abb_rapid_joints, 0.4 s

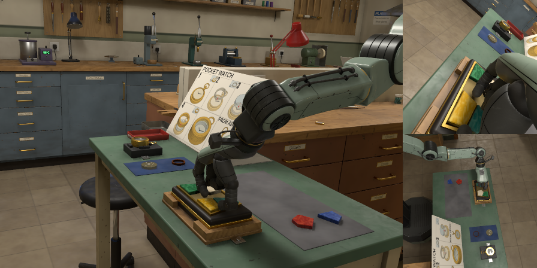R joints -4 47 36 -37 -86 97, 754 -76 51, 0 0 -100, 1 -100 0, 32, tips 21 21 132, 21 92 133, 8 52 87, -13 49 77. Torso joints 780. Base. Camera 1174 583 404, -48 -84 -26, -87 49 6
MoveAbsJ [-4.0,46.9,35.7,-36.8,-86.3,97.1], vmax, fine, tool0;
g_MoveTo 32.1;
Set_thumb [20.9,20.7,131.7];
Set_index [21.2,91.6,133.1];
Set_middle [8.0,52.2,86.7];
Set_ring [-13.3,49.0,77.2];
Set_torso [779.5];
Set_base [0.0,0.0,0.0];

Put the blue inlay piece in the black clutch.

MoveAbsJ [-4.6,38.5,54.1,-36.9,-90.7,86.6], vmax, fine, tool0;
g_MoveTo 31.3;
Set_thumb [21.5,21.8,130.6];
Set_index [21.0,91.5,133.1];
Set_middle [8.0,52.2,89.9];
Set_ring [-13.3,48.0,79.2];
Set_base [0.2,0.0,0.0];
